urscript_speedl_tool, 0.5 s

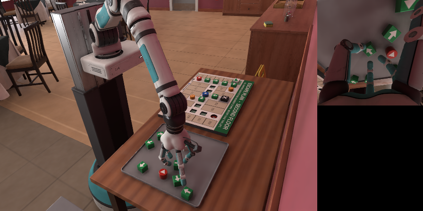R 12 640 587, 0 100 0, -99 0 17, 45, tips 0 -31 147, 113 -37 129, 18 24 146, -18 25 147, -113 -37 129. Base. Camera 689, -5 55 83, 100 9 0

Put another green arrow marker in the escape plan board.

speedl(in_tool([0.000, -0.003, 0.034, 0.00, -0.02, 0.02]), a=5)
rq_move(200)
set_thumb([0.000, 0.014, 0.000])
set_index([0.000, 0.000, 0.000])
set_middle([-0.006, -0.007, 0.000])
set_ring([0.008, -0.011, 0.000])
set_little([0.000, 0.000, 0.000])
set_base([0.000, 0.000, 0.000])
